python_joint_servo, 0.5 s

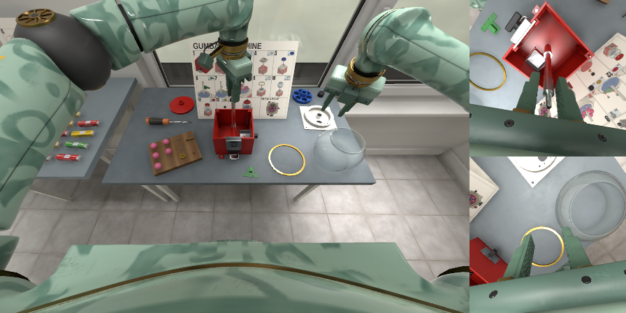R joints 85 55 -71 108 113 -120 -61, 519 -304 220, 18 -10 -98, -50 -87 0, 40. L joints 104 3 -92 63 130 -110 34, 567 1 235, 0 1 -100, 87 49 0, 24. Torso joints 281. Base. Head 0 60. Camera 157 -1 560, 50 0 -86, -1 -100 0
right.servo_j([1.490, 0.968, -1.232, 1.877, 1.977, -2.092, -1.058])
right.gripper.move(0.040)
left.servo_j([1.810, 0.061, -1.604, 1.092, 2.268, -1.928, 0.594])
left.gripper.move(0.024)
torso.move(0.281)
base.move(0.000, 0.000, 0.000)
head.move(-0.007, 1.042)

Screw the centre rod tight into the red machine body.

left.servo_j([1.916, 0.051, -1.796, 1.101, 2.369, -1.765, 1.552])
